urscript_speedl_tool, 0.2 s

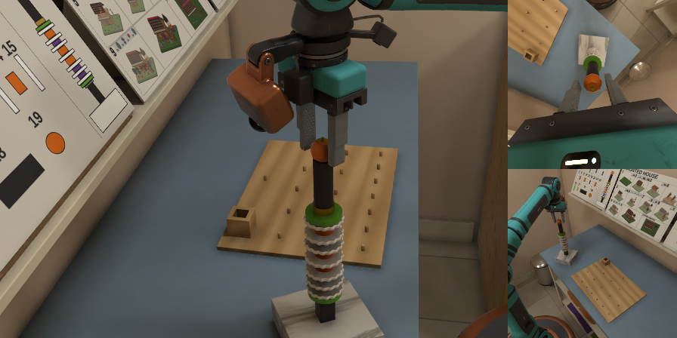R 59 406 709, 0 100 0, 58 0 -81, 45. Camera 1564, -4 52 85, 100 7 0

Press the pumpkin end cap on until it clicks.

speedl(in_tool([0.000, 0.000, -0.034, 0.00, 0.01, 0.00]), a=5)
rq_move(70)
